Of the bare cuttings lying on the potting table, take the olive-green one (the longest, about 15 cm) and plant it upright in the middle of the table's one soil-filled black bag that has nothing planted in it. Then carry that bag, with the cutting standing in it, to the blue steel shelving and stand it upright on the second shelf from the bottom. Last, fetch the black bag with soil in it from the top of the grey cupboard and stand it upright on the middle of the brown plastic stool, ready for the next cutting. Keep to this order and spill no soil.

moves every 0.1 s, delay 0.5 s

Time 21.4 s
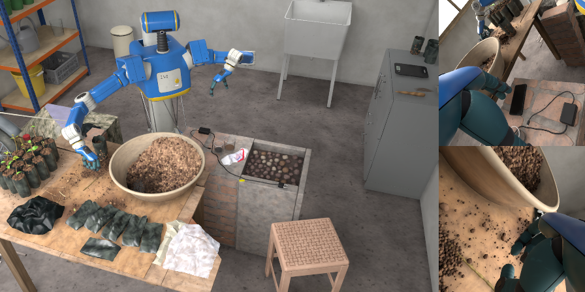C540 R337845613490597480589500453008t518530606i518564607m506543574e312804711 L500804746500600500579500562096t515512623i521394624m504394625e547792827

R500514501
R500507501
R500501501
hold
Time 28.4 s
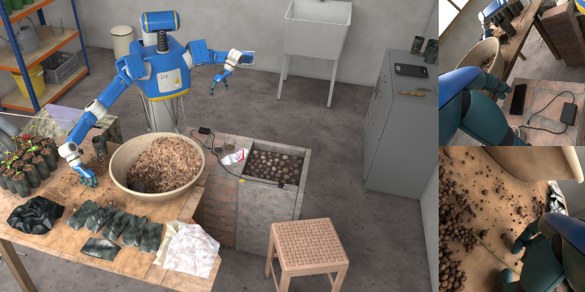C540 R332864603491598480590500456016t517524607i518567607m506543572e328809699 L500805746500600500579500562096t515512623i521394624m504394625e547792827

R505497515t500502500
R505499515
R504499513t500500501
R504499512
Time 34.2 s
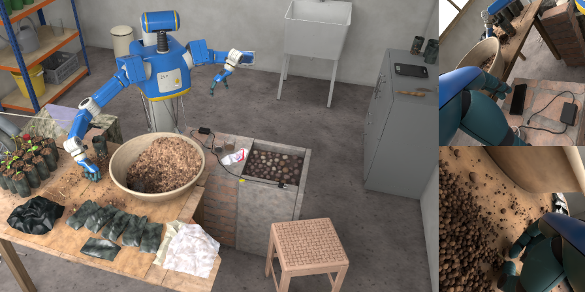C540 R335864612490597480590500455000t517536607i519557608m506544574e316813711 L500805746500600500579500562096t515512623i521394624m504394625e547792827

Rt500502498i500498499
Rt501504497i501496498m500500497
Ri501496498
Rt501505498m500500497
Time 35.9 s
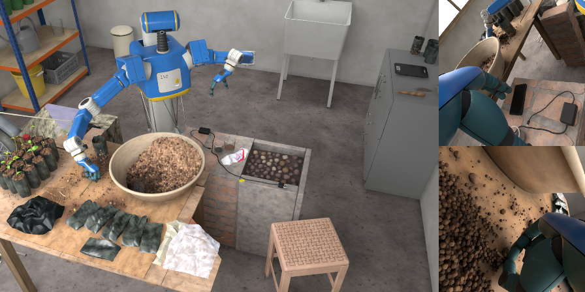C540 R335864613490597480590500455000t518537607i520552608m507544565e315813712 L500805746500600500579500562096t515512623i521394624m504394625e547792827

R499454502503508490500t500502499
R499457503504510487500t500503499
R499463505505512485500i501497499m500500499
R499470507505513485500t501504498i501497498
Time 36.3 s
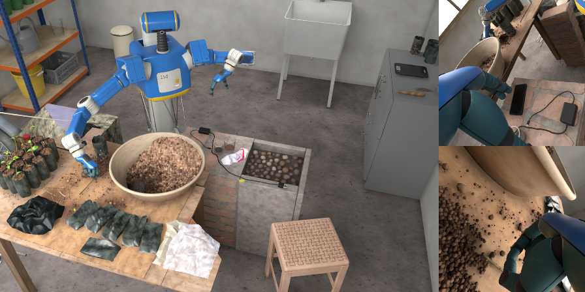C540 R335856612493598481588498453000t518539606i520551607m507545565e314811712 L500805746500600500579500562096t515512623i521394624m504394625e547792827

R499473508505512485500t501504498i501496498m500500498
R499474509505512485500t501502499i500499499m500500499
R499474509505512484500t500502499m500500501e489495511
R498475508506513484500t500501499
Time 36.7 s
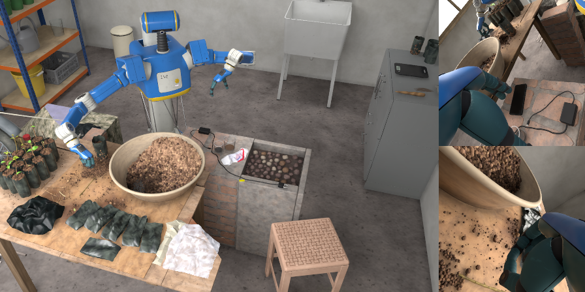C540 R335839613506599487580487441000t517539606i519551607m507544567e312805712 L500805746500600500579500562096t515512623i521394624m504394625e547792827

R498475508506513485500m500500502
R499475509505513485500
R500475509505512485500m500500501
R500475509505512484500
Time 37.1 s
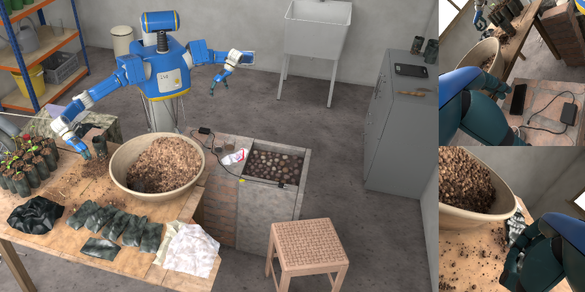C540 R335828616525596491564477427000t518539606i520550607m507544565e308804715 L500805746500600500579500562096t515512623i521394624m504394625e547792827

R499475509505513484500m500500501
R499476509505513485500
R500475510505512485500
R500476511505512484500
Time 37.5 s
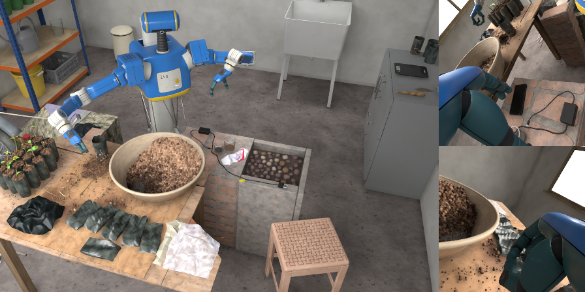C540 R335818619544589492543471415000t517539606i520551607m507544567e303802721 L500805746500600500579500562096t515512623i521394624m504394625e547792827

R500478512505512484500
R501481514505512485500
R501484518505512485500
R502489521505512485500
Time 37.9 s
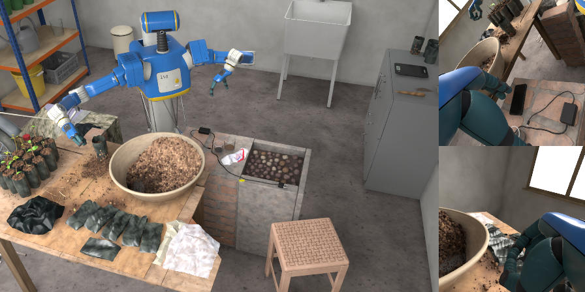C540 R335808622561579489520471406000t517539606i520551607m507544568e299802727 L500805746500600500579500562096t515512623i521394624m504394625e547792827

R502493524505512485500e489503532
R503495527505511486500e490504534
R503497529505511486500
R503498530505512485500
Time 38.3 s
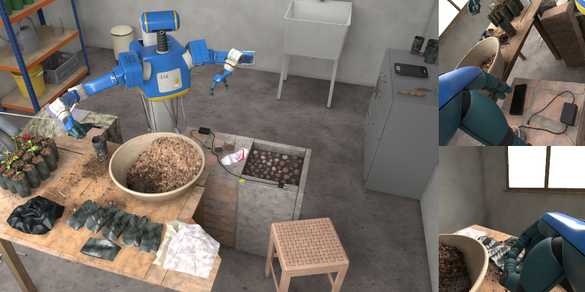C540 R336799627574565482497476403000t517539606i520551607m507544568e295803735 L500805746500600500579500562096t515512623i521394624m504394625e547792826

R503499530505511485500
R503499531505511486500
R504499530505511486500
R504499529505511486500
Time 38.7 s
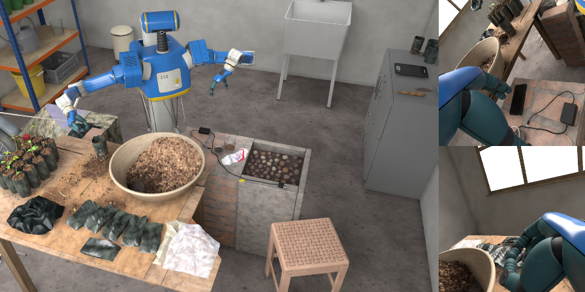C540 R337796636582550473477486404000t517539606i520551607m507544568e291805748 L500805746500600500579500562096t515512623i521394624m504394625e547792826

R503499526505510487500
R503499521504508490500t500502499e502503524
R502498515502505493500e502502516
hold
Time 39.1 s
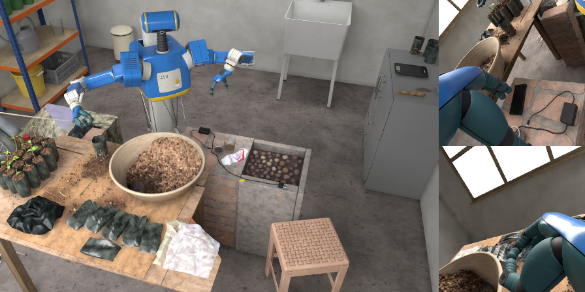C540 R338796648585535461459499409000t517539606i520551607m507544568e289808764 L500805746500600500579500562096t515512623i521394624m504394625e547792826

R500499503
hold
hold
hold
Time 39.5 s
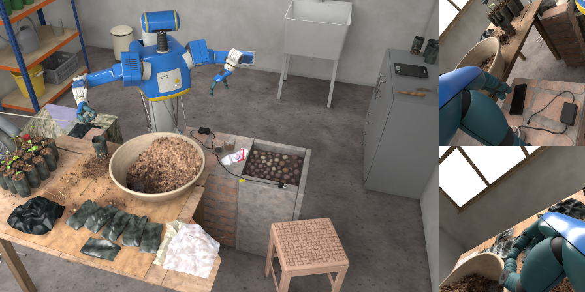C540 R339796657584524452448512415000t517539606i520551607m507544568e289809776 L500804746500600500579500562096t515512623i521394624m504394625e547792826

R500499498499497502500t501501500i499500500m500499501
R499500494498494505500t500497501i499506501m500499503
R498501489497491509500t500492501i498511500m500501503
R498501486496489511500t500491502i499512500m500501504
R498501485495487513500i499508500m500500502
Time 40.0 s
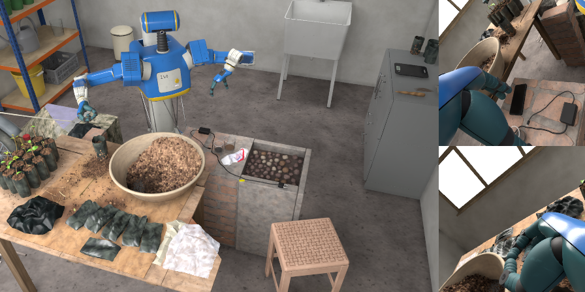C540 R339796658584523451448513416000t517539606i520551607m507544568e289810778 L500805746500600500579500562096t515512623i521394624m504394625e547792826

R498501484495487513500t500497499m500500502
R498501484495487513500t500499499m500499502
R498501484495487514500t500500499
R499502485495486514500
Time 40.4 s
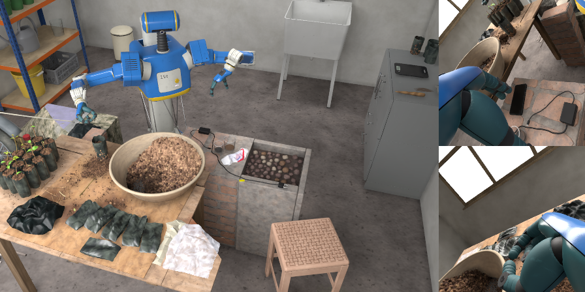C540 R339797655586529459455507411002t517534607i518558607m507544571e289808775 L500805746500600500579500562096t515512623i521394624m504394625e547792826

R499501485495486514500
R499501485495486514500
R499501485495487513500
R499501485495487513500
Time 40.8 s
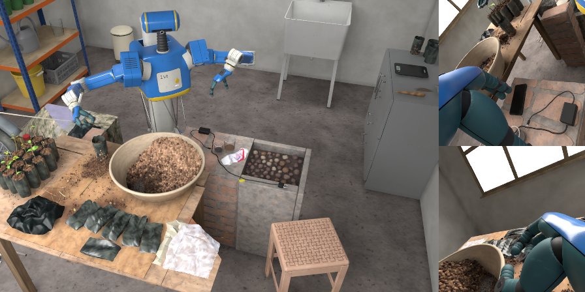C540 R338798649586543473473493404009t517530607i518564608m507544574e289809764 L500805746500600500579500562096t515512623i521394624m504394625e547792826

R499501484495487514500
R500501484495487514500
R500501485495487514500
R500503485495487513500
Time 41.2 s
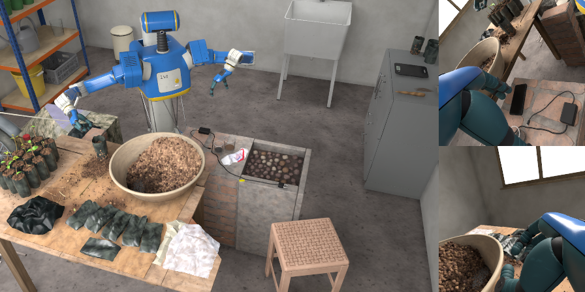C540 R337800642581558487495484401009t517530606i518564608m507543574e291808751 L500805746500600500579500562096t515512623i521394624m504394625e547792826

R500505485495486513500e510483475
R501509485495486513500
R500512486495487514500
R500516486495488513500
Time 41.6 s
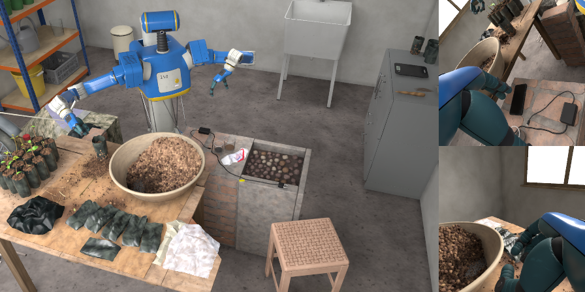C540 R337802636570571497518478404009t517530606i518564608m507543574e294803739 L500805746500600500579500562096t515512623i521394624m504394625e547792826

R500518487495488513500
R501522487495488513500
R501524487495487513500
R501526488495487512500
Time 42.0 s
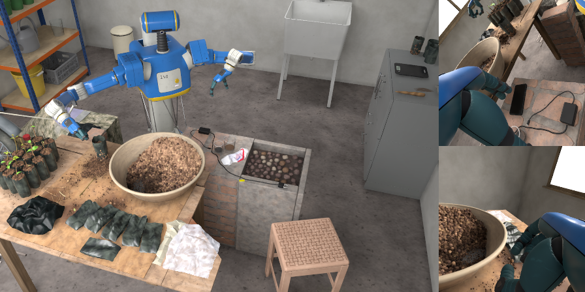C540 R336806630556583504541477412009t517530606i518564608m507543574e298797728 L500805746500600500579500562096t515512623i521394624m504394625e547792826

R500527488495488512500
R501527488495488513500
R501527487495488513500
R501529488496488513500
